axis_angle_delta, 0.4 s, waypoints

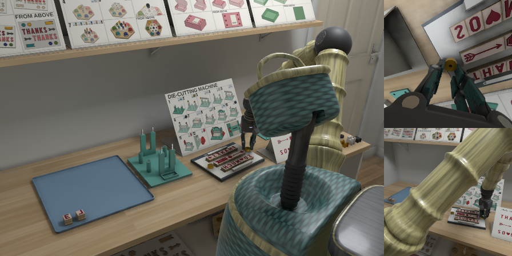R 582 -688 54, 10 -14 -99, 77 63 -1, 25. Camera -225 672 914, 58 -68 -45, -75 -66 3

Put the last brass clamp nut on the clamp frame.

position: -0.7 -0.2 0.0; rotation: 0.01 -0.01 -1.00 30.2; gripper: 0.0
